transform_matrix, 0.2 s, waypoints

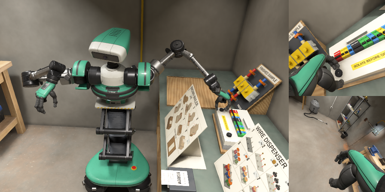R 405 -294 208, 0 1 -100, 83 -56 0, 55, tips 15 12 124, 24 82 125, 6 82 125, -10 41 66, -21 39 60. L 193 704 103, 1 -1 -100, 4 -100 1, 40, tips 16 -19 125, 24 -74 125, 6 -74 125, -10 -40 66, -21 -39 59. Base. Camera 1343 206 826, -87 0 -49, -1 100 3
right matrix: 0.557 0.830 0.005 0.405 0.830 -0.557 0.010 -0.294 0.011 -0.002 -1.000 0.208; gripper: 0.055; thumb: 0.015 0.012 0.124; index: 0.024 0.082 0.125; middle: 0.006 0.082 0.125; ring: -0.010 0.041 0.066; little: -0.021 0.039 0.060
left matrix: 0.999 0.035 0.012 0.193 0.035 -0.999 -0.009 0.704 0.012 0.009 -1.000 0.103; gripper: 0.040; thumb: 0.016 -0.019 0.125; index: 0.024 -0.074 0.125; middle: 0.006 -0.074 0.125; ring: -0.010 -0.040 0.066; little: -0.021 -0.039 0.059
base: 0.000 0.000 0.000

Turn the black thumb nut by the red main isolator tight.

right matrix: 0.562 0.827 0.008 0.406 0.827 -0.562 0.006 -0.294 0.009 0.003 -1.000 0.207; gripper: 0.056; thumb: 0.015 0.011 0.124; index: 0.024 0.081 0.125; ring: -0.010 0.041 0.065
left matrix: 0.852 0.523 0.013 0.193 0.523 -0.852 -0.010 0.705 0.006 0.015 -1.000 0.102; thumb: 0.015 -0.018 0.124; ring: -0.010 -0.041 0.065
